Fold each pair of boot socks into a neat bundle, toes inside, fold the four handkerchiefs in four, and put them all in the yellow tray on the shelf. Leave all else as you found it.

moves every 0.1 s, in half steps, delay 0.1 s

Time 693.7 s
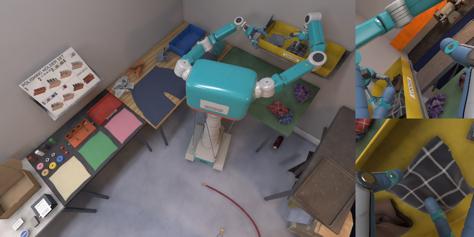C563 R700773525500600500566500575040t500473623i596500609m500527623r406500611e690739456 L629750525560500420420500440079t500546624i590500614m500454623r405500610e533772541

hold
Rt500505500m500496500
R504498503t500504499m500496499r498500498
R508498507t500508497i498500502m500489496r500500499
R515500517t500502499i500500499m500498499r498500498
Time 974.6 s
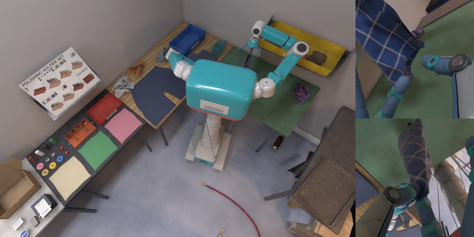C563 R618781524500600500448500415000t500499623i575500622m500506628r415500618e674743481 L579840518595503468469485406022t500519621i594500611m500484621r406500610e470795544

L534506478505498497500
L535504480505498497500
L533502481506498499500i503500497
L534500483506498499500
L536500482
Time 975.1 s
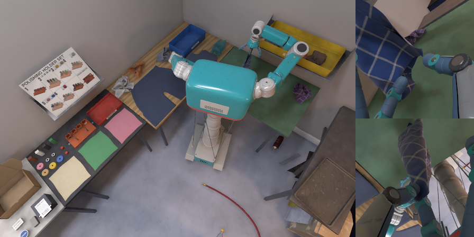C563 R618781524500600500448500415000t500499623i575500622m500506628r415500618e674743481 L588842514595504470471490405029t500522623i594500611m500479623r404500609e475803541

L537500484
L536498486
L535498489
L531498491
L525498492
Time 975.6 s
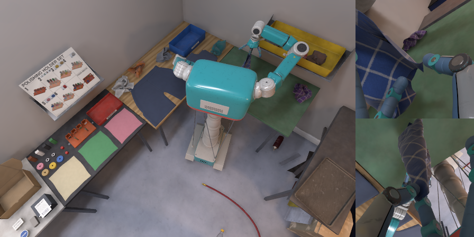C563 R618781524500600500448500415000t500499623i575500622m500506628r415500618e674743481 L598843510596504471471491405030t500522623i594500611m500479623r404500609e483808539

L517498494
L510498497
hold
hold
hold
L503498496t500496500i503500498m500505500
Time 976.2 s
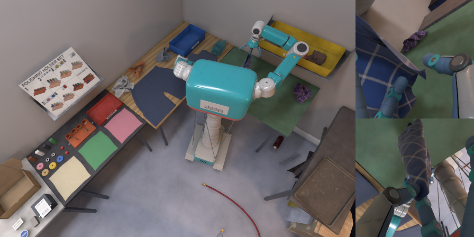C563 R618781524500600500448500415000t500499623i575500622m500506628r415500618e674743481 L601843510596504471471491405030t500522623i594500611m500479623r404500609e487810538

L506496495
L509496496t500496500m500505500
L509496496t500496500m500505500
Lt500496500m500505500
Lt500496500m500506500
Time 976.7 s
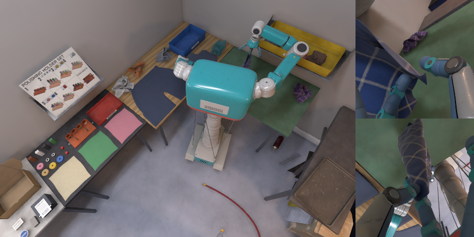C563 R618781524500600500448500415000t500499623i575500622m500506628r415500618e674743481 L603842509596504471471491405018t500516623i596500609m500485623r404500609e488810538

L501498497t500496500m500506499
Lt500496500m500506499
Lt500495500m500506500
Lt500495500
Lt500495500m500505500
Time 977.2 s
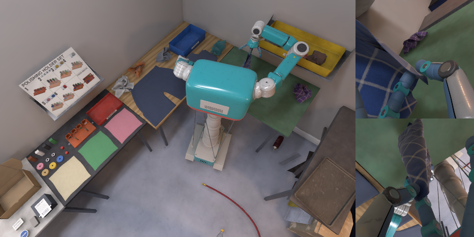C563 R618781524500600500448500415000t500499623i575500622m500506628r415500618e674743481 L603842509596504471471491405003t500510623i596500609m500493623r404500609e488810538

Lt500495500m500507502
Lt500495500m500507501
Lt500494499m500508499
Lt500493499
Lt500494496m500512495
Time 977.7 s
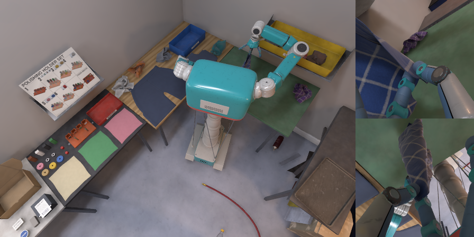C563 R618781524500600500448500415000t500499623i575500622m500506628r415500618e674743481 L603842509596504471471491405000t500506625i596500609m500494628r404500609e488810538

Lt500489493i496500503m500520490r503500503
Lt500484490i495500504m500527485r505500504
Li495500504r505500504
Li495500504r505500504
Li495500504r505500504
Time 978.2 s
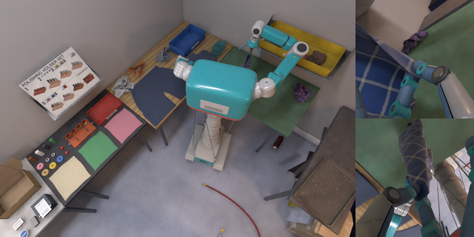C563 R618781524500600500448500415000t500499623i575500622m500506628r415500618e674743481 L603843509596504471471491405000t500507625i592500612m500496627r408500612e488810538

Li494500504r506500504
Li494500504r506500504
Li494500504r506500504
Li494500503r506500503
Li494500503r506500503
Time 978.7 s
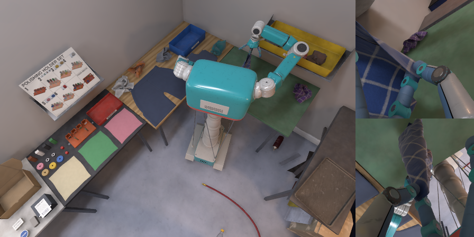C563 R618781524500600500448500415000t500499623i575500622m500506628r415500618e674743481 L603843509596504471471491405000t500507625i583500618m500497627r417500618e488810538

hold
Li495500502r505500502
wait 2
L497496499
R497496499 L496496500
R498498501500502500500 L496496500498498501500
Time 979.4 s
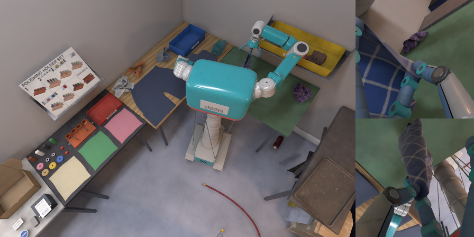C563 R618781524500600500448500415000t500499623i575500622m500506628r415500618e674743481 L603842509596504471471491405000t500507625i575500622m500497627r425500622e488810538

R496498502501504502500 L495496498499498503500
R496498502501504502500 L495496498499498503500
R497498504501504502500 L495496498499498503500
R498498505503504501500 L493494499498498505500
R496498506503506501500 L489492501498498505500
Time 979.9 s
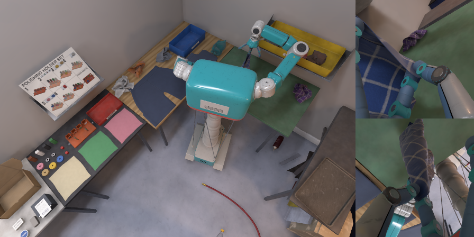C563 R617782526499600501445500416000t500499623i575500622m500506628r415500618e674743482 L602842509596506472473489404000t500507625i575500622m500497627r425500622e486811537

R495498507501508502500 L487492500498498505500
R495500507501510502500 L486492498496496506500
R494500510504510503500 L487492500496494509500
R493500513504512503500 L484492499496494511500
R493502513504514503500 L482490500496494511500
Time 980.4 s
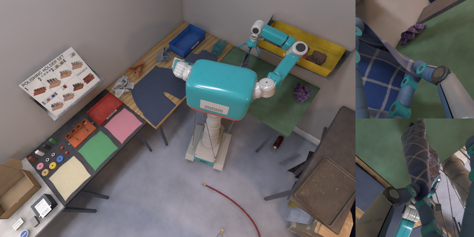C563 R616782528498600503439501420000t500499623i575500622m500506628r415500618e673743483 L599841510596511475477485404000t500507625i575500622m500497627r425500622e480812536

R492502515504514503500 L479488502495494512500
R491502518504516504500 L476486501495494512500
R489504519504520504500 L475484499494492514500
R489504519504520504500 L474484502493492517500
R488504521505522506500 L472482503493492517500
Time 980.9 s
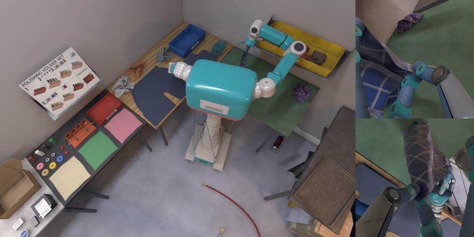C563 R614784534495600507427501432000t500499623i575500622m500506628r415500618e672744484 L592838510595522480485478404000t500506625i575500622m500498626r425500622e471817529

R488506524505524506500 L470480504491490518500e472522463
R488508524505524506500 L470480504492488520500
R488508524505524506500 L470478504493488521500
R488508526506526508500 L470478504491488522500
R488508526506528508500 L470478506489488523500
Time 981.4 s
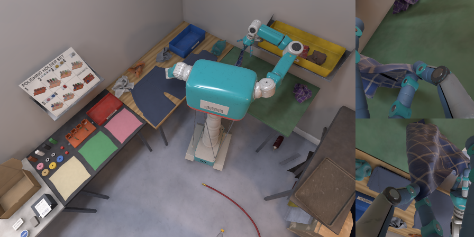C563 R611786541491599513414499450000t500499623i575500622m500506628r415500618e669746487 L584833511591539487499469405000t500507625i575500622m500498626r425500622e464822520

R488510526506530508500e494502505 L470476506489488523500
R488512526506530508500 L471474505490488525500
R488512526508530507500 L473474505490488525500
R490512525508532507500 L476472505490488525500
R493512526508532507500 L477472507490488525500
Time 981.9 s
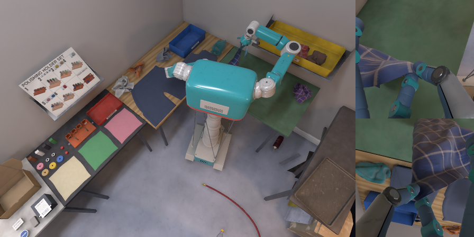C563 R608790548489597522403494475000t500499623i575500622m500506628r415500618e667748489 L576828513581557492517462409000t500507625i575500622m500498626r425500622e464820522

R492514524506530508500 L479472506490486525500
R493516521506530508500 L480474505490486525500
R497516521506532508500 L485474505490488525500
R497516521508530507500 L487474505490488525500
R496516520508528507500 L489472505489488523500
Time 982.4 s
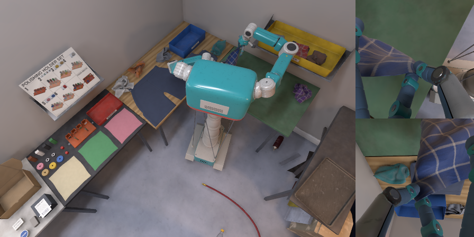C563 R607794556489595530401488504000t500499623i575500622m500506628r415500618e666751491 L571822515567574495537461416000t500507625i575500622m500498626r425500622e471815531

R497516517506528508500 L489474505489488523500
R499516516505528506500 L491476504491488522500
R501516515505528506500 L494476505491490522500
R500514513505526506500 L496478504493490521500
R500512513505524506500 L496478504492490520500
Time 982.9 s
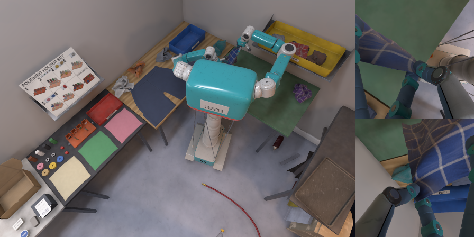C563 R607800561493592538406481529000t500499623i575500622m500506628r415500618e664755492 L568817517550586494554464424000t500507625i575500622m500498626r425500622e481807539

R501512511505522506500e496504502 L497480504493492517500e527468522
R500512509504520504500 L498480505493492517500e520458526
R500510509504520504500 L497482504493492517500e517458525
R501510506504518504500 L497484504494492514500e514464520
R501510506504516504500 L499486503496494513500e513466518
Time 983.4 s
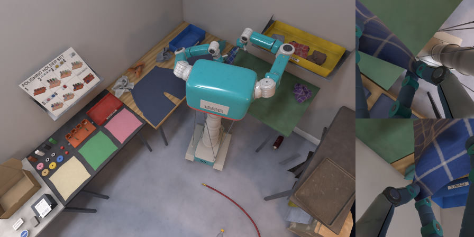C563 R607803564496591542414475544000t500499623i575500622m500506628r415500618e663756493 L567813519537593491564468430000t500507625i575500622m500498626r425500622e488798545

R500508504504514503500 L499486503496494511500e512468514
R500506504504512503500 L499486503496494511500e509468513
R499506503502512504500 L499488503496496509500e508470512
R499504503502510504500 L501490502497496508500e504474512
R499504503503508501500 L501492502496496506500e504474509
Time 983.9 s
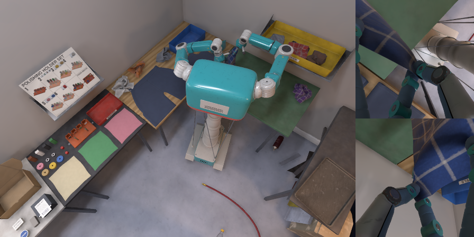C563 R607806566499589545422471555000t500499623i575500622m500506628r415500618e662759493 L567810520527596489571473435000t500507625i575500622m500499626r425500622e491789549

R501502502503506501500 L500492500498498505500e500476509
R500502500501506502500 L498492501498498505500e499482507
R500500500501506502500 Le502488504
L500494500499498503500
R499500498500502500500 L499494498499498503500
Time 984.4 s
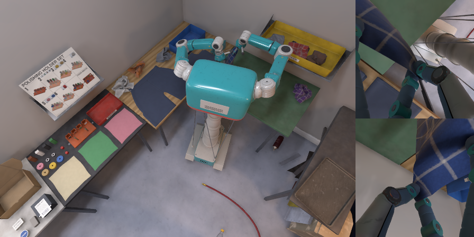C563 R608807567500589547426469559000t500499623i575500622m500506628r415500618e662760494 L567809520523597488574475438000t500507625i575500622m500499626r425500622e492783551

R499500498500502500500 L501496497
R499498498501504502500 L502496499
R500498500 L500496500501500502500
hold
hold
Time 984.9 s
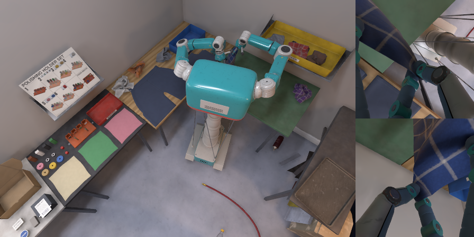C563 R608808567500588547427468561000t500499623i575500622m500506628r415500618e661760494 L567808521521597488575476438000t500507625i575500622m500499626r425500622e493782552

hold
hold
hold
hold
hold
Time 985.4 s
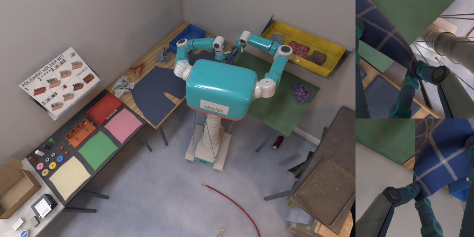C563 R608808567500588547427468561000t500499623i575500622m500506628r415500618e661760494 L567808521521597488575476438000t500507625i575500622m500499626r425500622e493782552

hold
Le496486504
Le488458511
Le485436514
Le482428513
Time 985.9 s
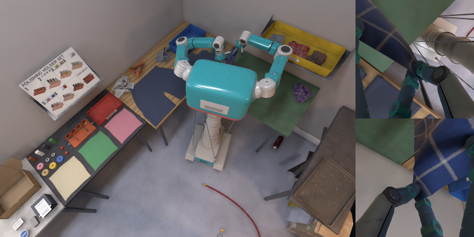C563 R608808567500588547427468561000t500499623i575500622m500506628r415500618e661760494 L567808521521597488575476438000t500507625i575500622m500499626r425500622e492778553

Le485428510
Le489436505
R498502496 L499502498499500498500e492464502
R501504497 L501506497e494492501
R504514496 L502514495496500497500e496514500
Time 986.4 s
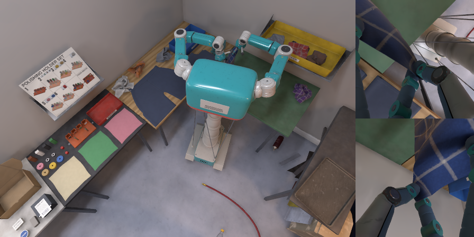C563 R608809567500588547427468561000t500499623i575500622m500506628r415500618e661760494 L567809520522597487575475438000t500507625i575500622m500499626r425500622e489762555

R507518496 L505520493496500496500e496518500
R509532491 L510530488495500494500e497528499
R512534489 L513534487493500490500
R516536487 L514538484493500490500
R518536487 L515538481494500492500
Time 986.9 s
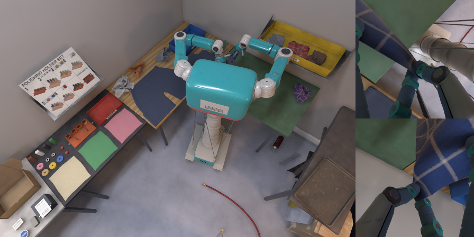C563 R610816566500588547427468561000t500499623i575500622m500506628r415500618e663764492 L570816518527595482573467440000t500507625i575500622m500498626r425500622e488768554

R521536483501500502500 L519536479494500492500
R523532479502498504500 L521534478496500491500
R524530477502498504500 L522534478496500493500
R526530476 L526532476495500494500
R528530475499500503500 L527530473495500494500
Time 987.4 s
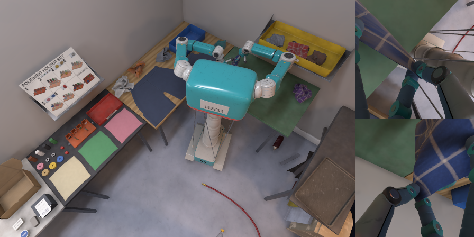C563 R616826561498588548427466559000t500499623i575500622m500506628r415500618e669770487 L575826513534591477570459442000t500507625i575500622m500498626r425500622e491778553

R529530474500500504500 L527530473495500494500
R530528471502500504500 L527528473495500494500
R530526471502500504500 L527528473496500493500
R529526472 L529526472496500493500
R528524475501498502500 L529526472495500494500
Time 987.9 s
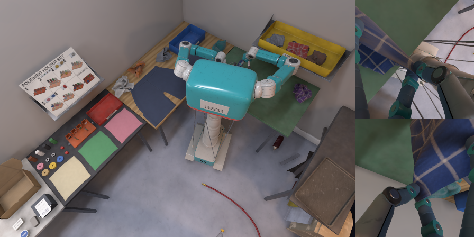C563 R625835554496588548428464559000t500499623i575500622m500506628r415500618e677775479 L583835506539588473568453444000t500507625i575500622m500498626r425500622e496787550

R529524474501498502500 L529526472496500496500
R529526472 L527526473497500495500
R529526472 L529526472
R529524474 L529526472498500496500
R531524473 L529524472496500497500
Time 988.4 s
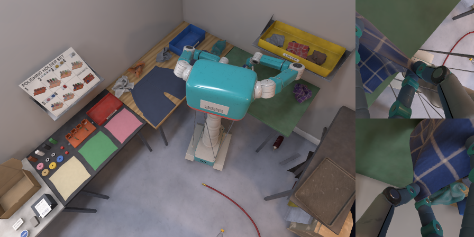C563 R633842547495587548428463558000t500499623i575500622m500506628r415500618e683778471 L591842499542585470566448445000t500507625i575500622m500498626r425500622e503794546

R530524471e518498473 L529524472496500497500
R530524471e517500471 L530524471498500496500
R531520473 L530522471497500495500
R530518471 L530520471
R532518470 L529518470498500496500
